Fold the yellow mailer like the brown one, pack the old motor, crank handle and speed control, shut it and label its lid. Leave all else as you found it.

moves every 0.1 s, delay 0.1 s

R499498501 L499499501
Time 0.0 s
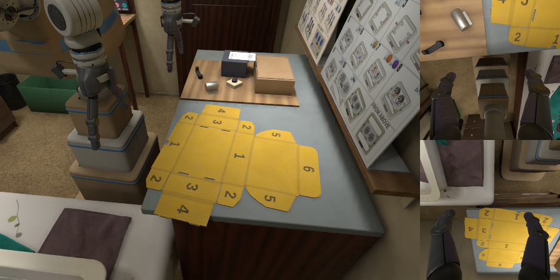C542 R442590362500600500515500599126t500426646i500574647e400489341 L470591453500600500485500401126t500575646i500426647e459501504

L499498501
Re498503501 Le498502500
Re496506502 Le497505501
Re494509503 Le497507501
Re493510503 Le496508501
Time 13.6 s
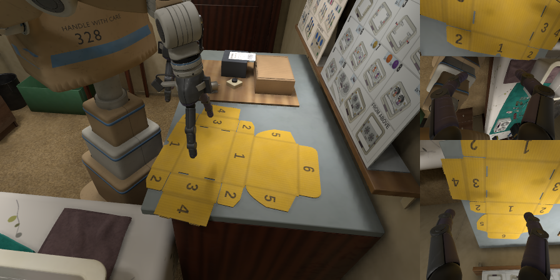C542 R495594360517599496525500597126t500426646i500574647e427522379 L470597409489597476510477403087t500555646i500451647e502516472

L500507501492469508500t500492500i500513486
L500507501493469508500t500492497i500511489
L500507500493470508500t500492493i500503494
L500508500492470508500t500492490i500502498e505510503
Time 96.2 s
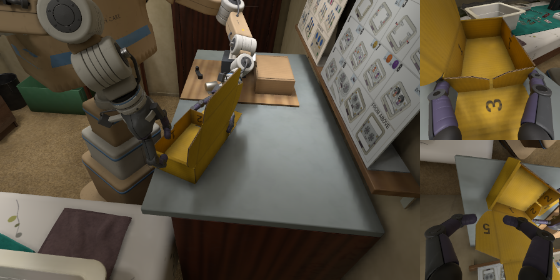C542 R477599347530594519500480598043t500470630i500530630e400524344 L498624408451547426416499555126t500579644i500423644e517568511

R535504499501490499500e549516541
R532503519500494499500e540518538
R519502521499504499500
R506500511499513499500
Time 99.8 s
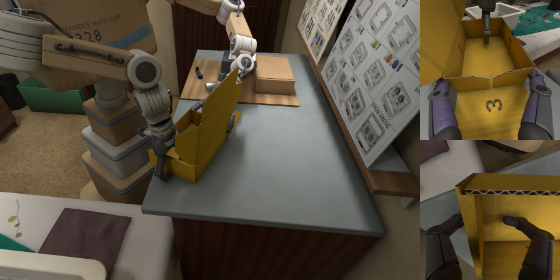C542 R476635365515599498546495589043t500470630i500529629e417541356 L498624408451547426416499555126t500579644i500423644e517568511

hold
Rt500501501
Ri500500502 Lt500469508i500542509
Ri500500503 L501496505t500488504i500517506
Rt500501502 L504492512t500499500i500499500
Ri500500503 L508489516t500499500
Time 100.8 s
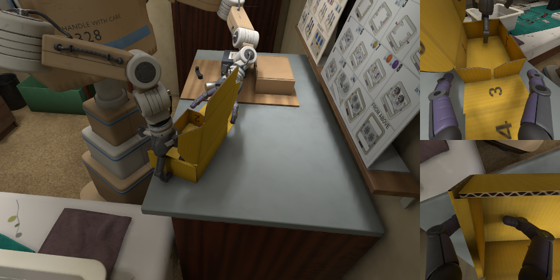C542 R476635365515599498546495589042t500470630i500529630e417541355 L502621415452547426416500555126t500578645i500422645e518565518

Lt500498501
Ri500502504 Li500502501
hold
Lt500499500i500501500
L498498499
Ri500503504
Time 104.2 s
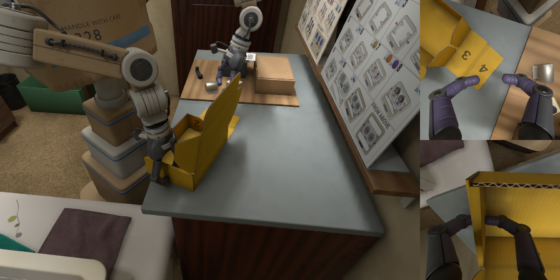C542 R474632357513599494544499590004t500476630i500497628e416539354 L509610433467594489477503597038t500529630i500474630e517529493

L501508502498513493500
L500509501498513493500
L500510500498513493500
L500511499497513493500
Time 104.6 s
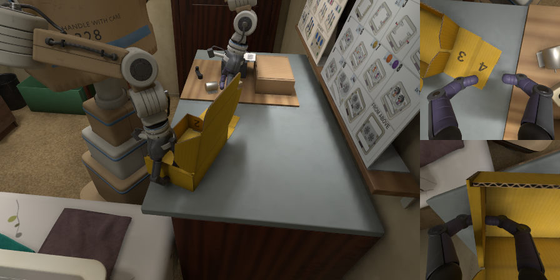C542 R474632357513599494544499590004t500477630i500498628e416539354 L510614434475597492497507600039t500528631i500472631e516528491

L500511499497513493500
Rt500517491i500480483 L500511499498512493500e498499494
L500512499498512493500
L500511499497513493500
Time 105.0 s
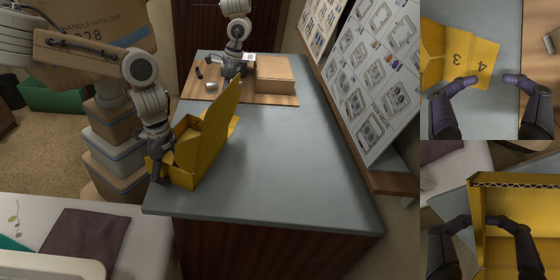C542 R474632357513599494544499590004t500477630i500498628e416539354 L511620433484598493517510598039t500528631i500472631e516529489

L500511500497513494500
L501511500498513493500
L500511499498513493500
L500510500498511494500
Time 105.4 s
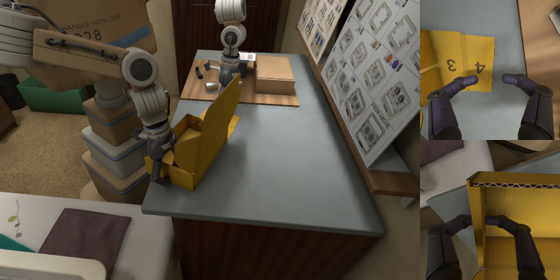C542 R474632357513599494544499590004t500477630i500498628e416539354 L512626433492599491538511592039t500528631i500472631e515530488

hold
hold
hold
L495509495498499492500
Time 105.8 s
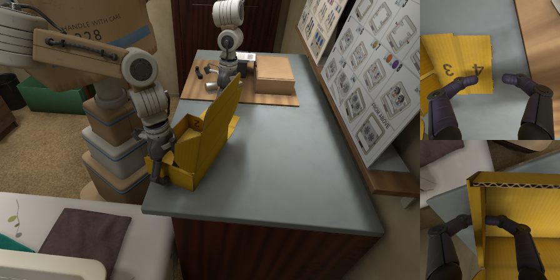C542 R474632357513599494544499590004t500477630i500498628e416539354 L512628433495599491544510589039t500528631i500472631e515531487

L492519491495498486500
L493516493496498490500
L496507497
L497501498
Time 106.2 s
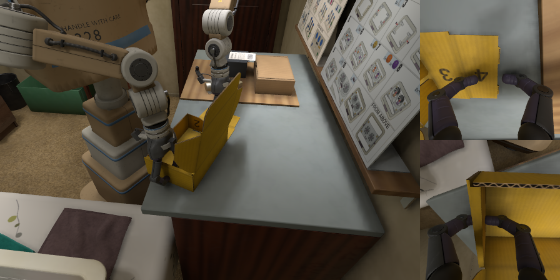C542 R474631357513599494544499590004t500477630i500498628e416539354 L510634430508599486544509590039t500528631i500472631e515534484

L497498498
L497498495
L496498494
L497497496498500500500
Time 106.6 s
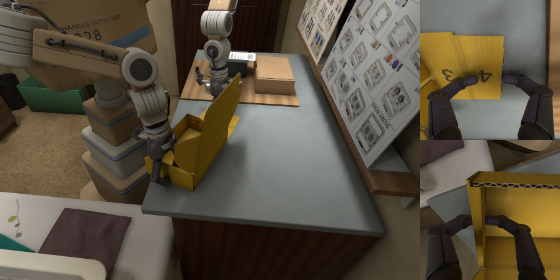C542 R474632357513599494544499590004t500477630i500498628e416539354 L510634428508599486544509590040t500529630i500472631e514535482

L498494499495500502500
L499491500491500504500t500499499
L499488501488500506500t500498499e511499531
L499486501486500507500e511502536
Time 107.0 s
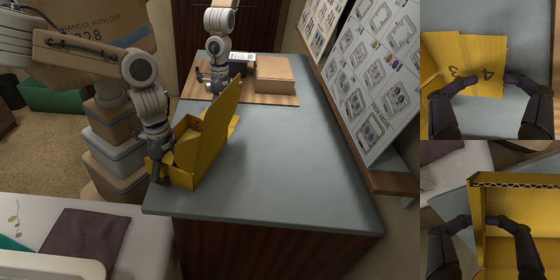C542 R474632356513599494545500590004t500477630i500498628e416539354 L509632427505597477543519588041t500530631i500472631e516535487

L499486500485500507500t500497499e510504539
L498486499485500507500
L498485498486500507500t500496499
Rt500517492i500480482 L497485496487500507500
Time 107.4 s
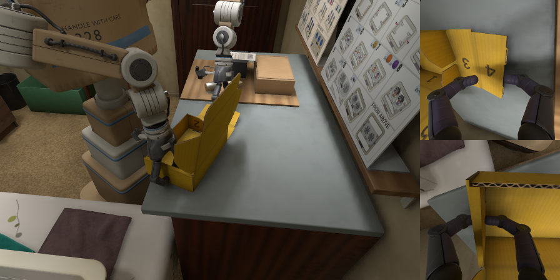C542 R474632356513599494545500590004t500477630i500497628e416539354 L509626427495590457540542582041t500530630i500472631e520536503

L496487495489500506500t500495499
L495489494492500504500t500495499
L495491493494501503500t500495499
L496495495
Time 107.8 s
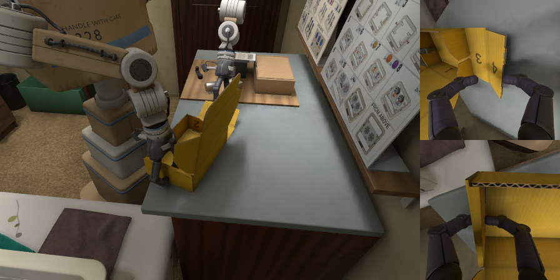C542 R474632356513599494545500589004t500476630i500497628e416539354 L508621425489582444536556575039t500528629i500472631e521538514

L498500499500500500500
L501507507506500497500t500498501
L505516515513500494500t500501501
L506523515516500492500t500503501
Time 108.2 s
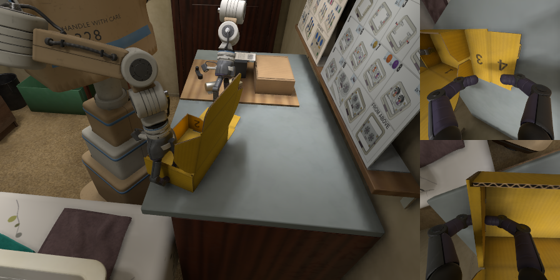C542 R474632356513599494545500590004t500477630i500497628e416539354 L509622427490585448538552577036t500525629i500472631e521538514

L504526510515500492500
L500519502512500494500
L497508496508499496500
L495502493504499498500
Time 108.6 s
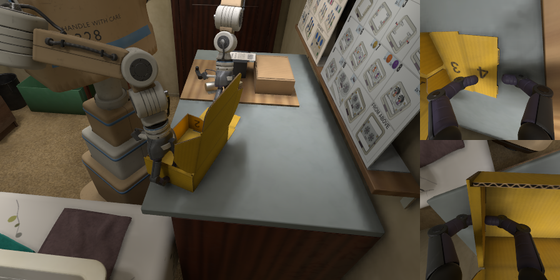C542 R474632357513599494545500590004t500477630i500497628e416539354 L511632430499594466542532585039t500528630i500472631e520538502

L495499492
L496498495e497497489
L497496498e498495494
L498491499497500501500e500497503
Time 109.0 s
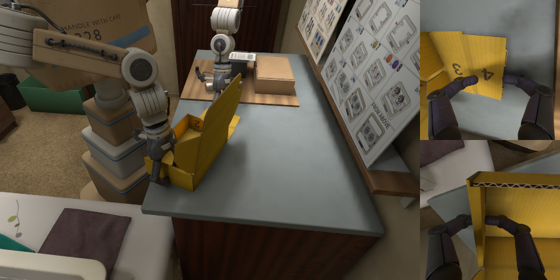C542 R474631357513599494545500589004t500477630i500497628e416539354 L509632428500595468541529586040t500529630i500472631e519537496

L498486499495500502500e503499514
Ri500479481 L497481497492501504500e503499518
L495478494490501505500t500498500
L493475487487500506500t500497499
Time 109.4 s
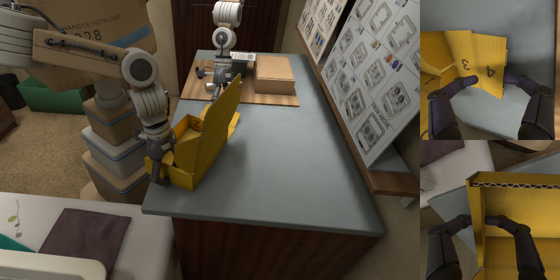C542 R474632356513599494545500590004t500477630i500497628e416539354 L509626427496591460541539583041t500530630i500472631e520536501

L490473482486500507500t500496499
L487469476487500507500
L485467471489500505500t500496500
L482469467492500503500
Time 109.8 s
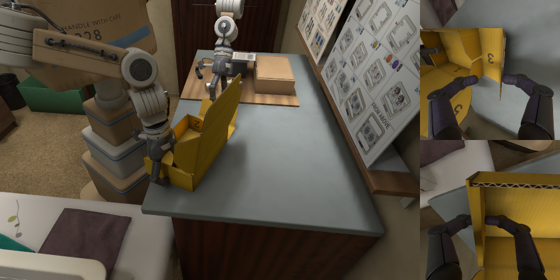C542 R474632356513599494545500589004t500476630i500497628e416539354 L505614418488582444536556574039t500528629i500472631e520536509

L481475465496500502500e495490471
L480484462500500500500
L480492462504500498500t500500501
L481501463508500496500
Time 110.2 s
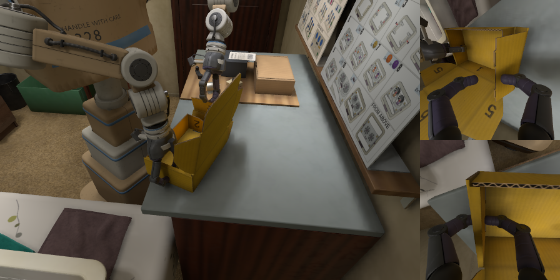C542 R474632356513599494545500589004t500476630i500497628e416539354 L497605402487580441535559572037t500526629i500472631e518532498

L483506467509500495500t500501501
L488505480t500502501
L497500497502500499500
L509492520501500499500t500502501e505491514
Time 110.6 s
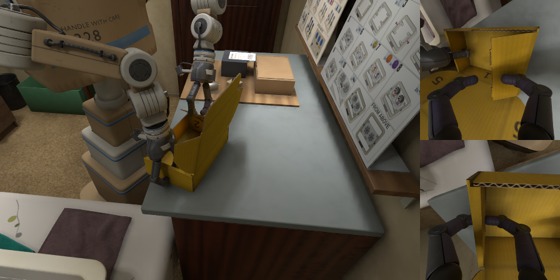C542 R474632356513599494545499590004t500477630i500497628e416539354 L491607391491586449538550578038t500527630i500472631e511529478

L517486538501500498500t500502501
L522488547500500500500t500502501
L523495548497500502500
R499500501500500501500 L522500547494500503500
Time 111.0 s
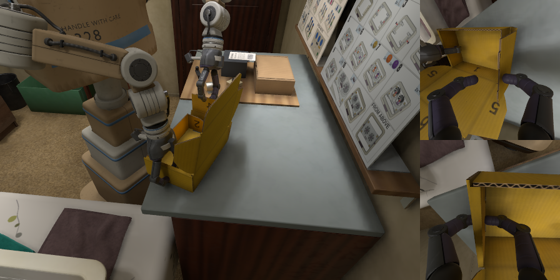C542 R474632356513599494545500590004t500477630i500497628e416539354 L499603407491586450538550578040t500529631i500472631e515525490

L519503543492500504500t500499499e510515560
L517506538489500506500e505522561
L514509531485500508500e500530559
L511515525483500509500
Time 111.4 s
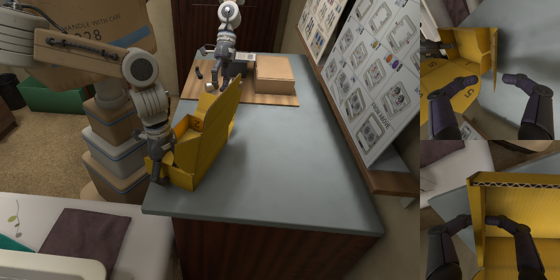C542 R474631356512599494545500590004t500477630i500497628e416539355 L507605424485577437534563570040t500528630i500472631e520532518

L508522518484500508500
L503531507485500507500
L499536499487500505500
Rt500516492i500479479 L498524498492500503500
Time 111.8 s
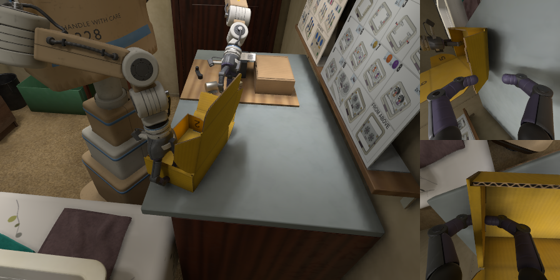C542 R474632357512599494545500590004t500477630i500497628e416539355 L510616430477558422525581553039t500528630i500472631e518547534

L498508499
hold
hold
R499500501 L493498487499500501500t500495500i500505500
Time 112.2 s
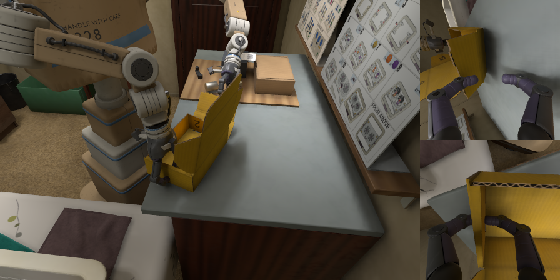C542 R474632357512599494545500590004t500476630i500497628e416539355 L510621429476554419524584549039t500528630i500472631e517553534

L488498475498500501500
L486498470498500501500i500505500e506505473
L486497471498500501500t500497500i500503500
L486495473498500501500t500501499i500502499
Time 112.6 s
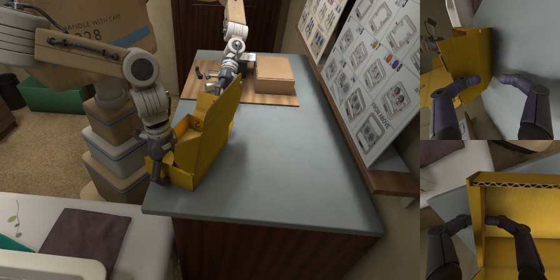C542 R474632357512599494545500590004t500476630i500497627e417539355 L506621419475551418523586546030t500524630i500477631e519555527

L487494474498500501500t500497498i500508497
L487492475t500493496i500514493
L487492477t500492497i500513494
L489495482502500499500t500502502i500493503
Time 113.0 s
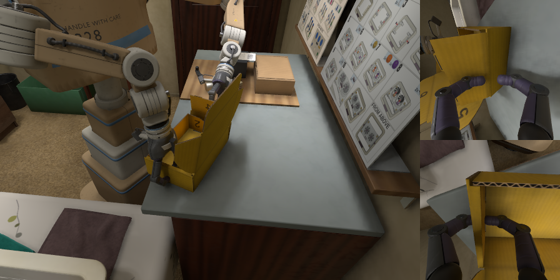C542 R474632357512599494545500589004t500476630i500497628e417539355 L500618408474549417522587544014t500518627i500487626e520557517

L492498487504500498500i500487507
L494500488506500497500i500485507
L493500489507500496500i500489504
L494501492509500495500e500485477
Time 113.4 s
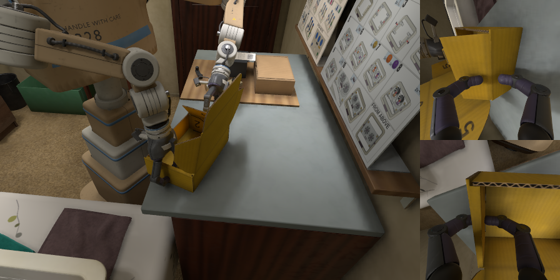C542 R474632356512599494545500589004t500476630i500497627e417539355 L498618402476555420524583550025t500522630i500480629e520555510

L495503495512500494500i500492504
L497504497513500493500
L497504497513500493500
L497504497514500493500t500497500i500502500
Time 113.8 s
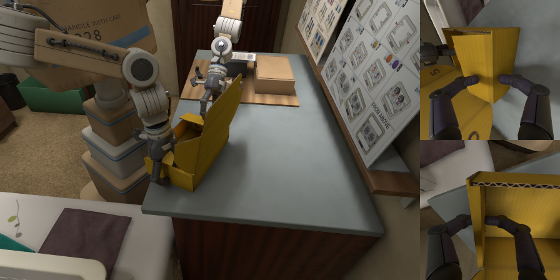C542 R474632356512599494545500589004t500476630i500497628e416539355 L497620401481569430531572562032t500522630i500474632e520548501

L497503498513500494500t500495499i500508497
L497502498509500496500
Li500508497
hold
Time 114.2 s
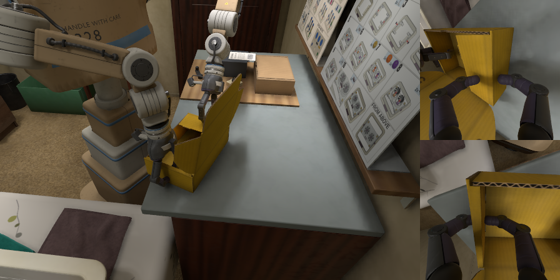C542 R474632356512599494545500589004t500476630i500497627e417539355 L497621400486580441536559572029t500521629i500476630e518542491

Li500505499
L498501499501500499500
L497505498506500497500
L497509496512500494500
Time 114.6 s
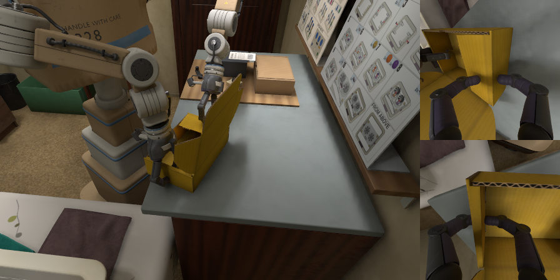C542 R474632356512599494545500589004t500476630i500497628e416539355 L497621400487581443536558573027t500520629i500476630e518541490

L497512495515500493500
L496513496514500493500t500499501
L496514497514500493500i500502500
L497514498513500494500e477497465
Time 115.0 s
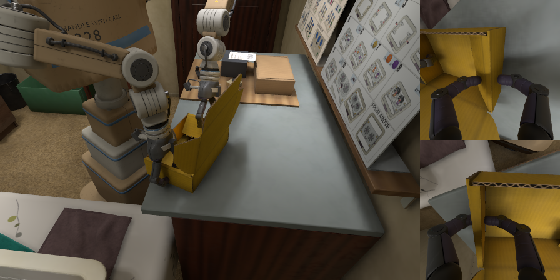C542 R474632356512599494545500589004t500476630i500497627e416539355 L497626400496592461541538583026t500520628i500478629e512538478

L497508499508500496500t500497500
Lt500496500i500503500
Lt500495499i500504499
hold
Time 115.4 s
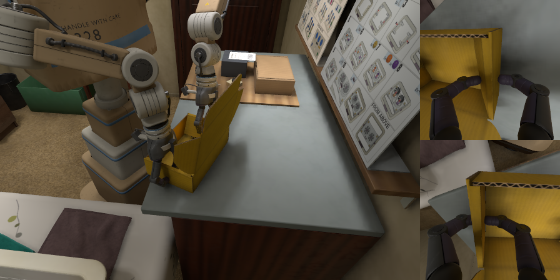C542 R474632356512599494545500589004t500476630i500497627e417539355 L497628400500595470543527586026t500521629i500478629e506536468

Lt500495499i500505499
Li500504499
Li500503500
L498502500501500500500t500494498i500505499
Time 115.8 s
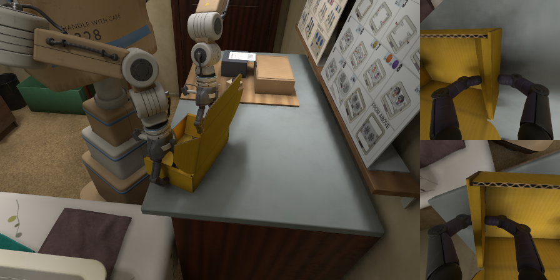C542 R474632356512599494545500589004t500476630i500497627e416539355 L497629400500595470543527586025t500521629i500479629e506536468

L498505499507500497500t500492497i500508497
L497507499513500493500t500491497i500509497
L497508498515500492500
L497507498514500493500t500491497i500507498
